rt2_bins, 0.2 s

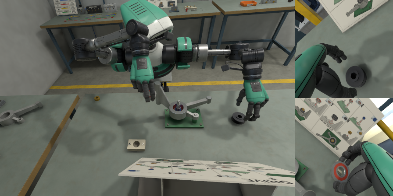R 570 25 205, -1 1 -100, 99 13 -1, 45, tips 15 15 124, 24 75 126, 6 75 125, -10 43 56, -22 42 51. L 540 413 65, 0 1 -100, -100 -8 0, 70, tips 15 -4 125, 24 -88 125, 7 -89 126, -10 -40 66, -21 -39 59. Base. Camera 980 77 573, -72 -11 -69, -6 99 -9

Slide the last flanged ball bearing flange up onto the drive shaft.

0 117 160 131 127 128 137 173 128 128 128 128 128 128 128 128 128 128 128 128 128 128 128 128 128 128 128 128 128 70 128 128 128 128 128 128 128 128 128 128 128 128 128 128 128 128 128 128
